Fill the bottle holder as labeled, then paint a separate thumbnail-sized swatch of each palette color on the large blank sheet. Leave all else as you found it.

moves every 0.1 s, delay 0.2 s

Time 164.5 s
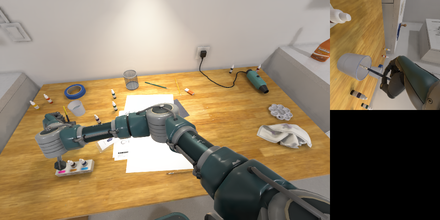C550 R397624338507558581400500509000t518536607i519553609m506544567r490541560l479540554e499588312 E483550

R509499502e508500505
R505499503
hold
hold
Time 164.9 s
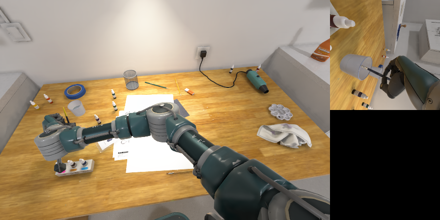C550 R399624337507557582400500509000t518536607i519553609m506544567r490541560l479540554e501587313 E483550

hold
hold
R501500499
hold
hold
R501500499
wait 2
R500490503
R500479507500501500500
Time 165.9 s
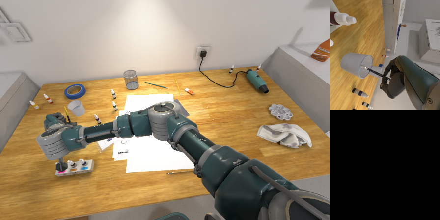C550 R400624338507558581400500509000t518536607i519553609m506544567r490541560l479540554e501587313 E483550

R500470510
R501467511
R503463513
R508462515500501500500e506478511
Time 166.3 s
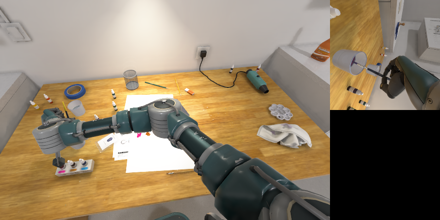C550 R400614341508558581400500509000t518536607i519553609m506544567r490541560l479540554e502583316 E483550

R524473514500504500500e518480515
R542486511500507500500e531488517
R555498508500509500500e540499516
R558501507500509501500e543504513
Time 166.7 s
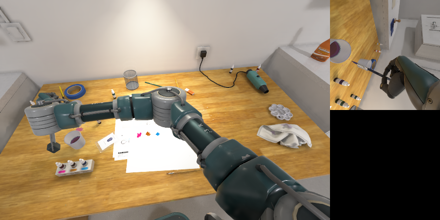C550 R409603347512558581401500514000t518536607i519553609m506544567r490541560l479540554e509576321 E483550

R558504507500509500500i500496497e543506510
R557504507500510500500r500500499e543506507
R557504506500510500500t500504498i501495497m500500499r500501499l500501499e543505505
R557504506499510500500m500500498r500501498e544504503
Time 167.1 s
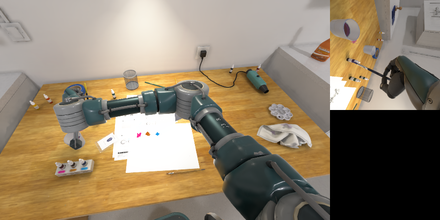C550 R429604350519558579403499524000t518536607i519553608m506544567r490541560l479540554e526577326 E483550

R557504506499510500500l500501499e545503501
R557504507500510500500r500500498l500500499e545503498
R557504506500510499500m500501499e545501496
R557504506500510499500e546500494
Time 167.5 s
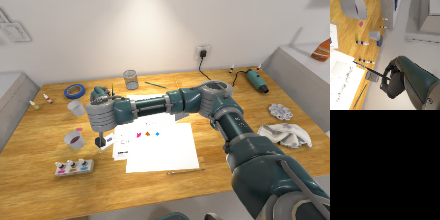C550 R453605353529559575407499537000t518536607i519553608m506544566r490542558l478541553e544578326 E483550

R556503506500510500500e546498492
R556503507500510500500
R556503507499510500500t500503498i500496497
R557503507499510500500i500497498m500499501r500500501l501500501
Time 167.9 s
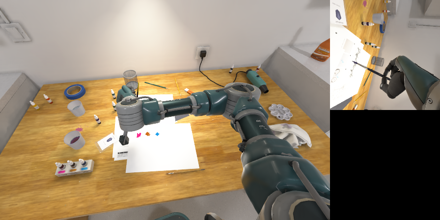C550 R479607356540559570414498550000t518536607i519553608m506545565r490542557l478541552e563578323 E483550

R557503507500510500500m500499502r500500502
R556503507500510500500l500500502e545490479
R556503506500509500500t500503499m500500502e542486477
R556503506500510500500
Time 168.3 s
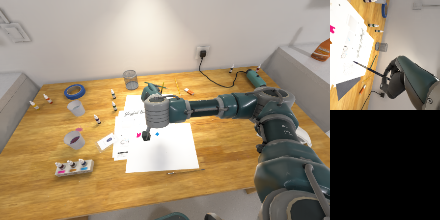C550 R503609359548560564421498562000t518536606i519553608m506544566r490542559l479541554e581576315 E483550

R557503506500510500500
R557503507500510500500
R556503507499510500500
R556502507499510500500
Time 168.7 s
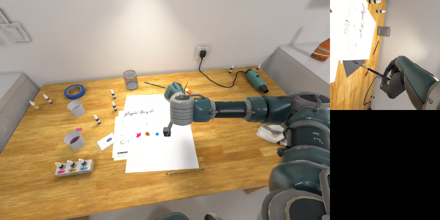C550 R526610362556560556430498572000t518536607i519553608m507544567r490542560l478541554e597571304 E483550

R556502507500510500500
R557503507500510500500
R557503507500510500500
R557502507500509500500
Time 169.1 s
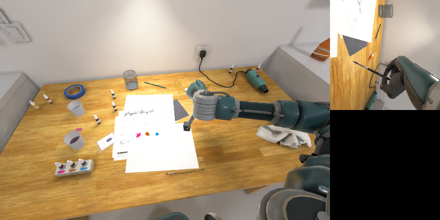C550 R547611365563561549440498580000t518536607i519553608m507544567r490542560l478541554e608565292 E483550

R557502507500509500500
R557503507500510500500
R557503507500510500500
R556503507500509500500
